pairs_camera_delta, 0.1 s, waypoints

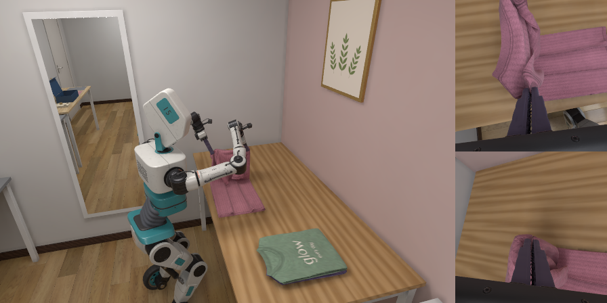R 128 -17 1909, 35 53 77, 18 77 -61, 3. L -103 4 1881, 42 82 40, 18 35 -92, 3. Base. Camera 1050, -3 -90 -43

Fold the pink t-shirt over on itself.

R: position x=-17 y=-9 z=+20 rotation rx=+0.1 ry=+1.7 rz=+0.7 grip=-2 | L: position x=-14 y=-4 z=+9 rotation rx=-0.1 ry=-2.0 rz=-1.0 grip=-1 | base forward=+0 left=+0 turn_left=-1.9
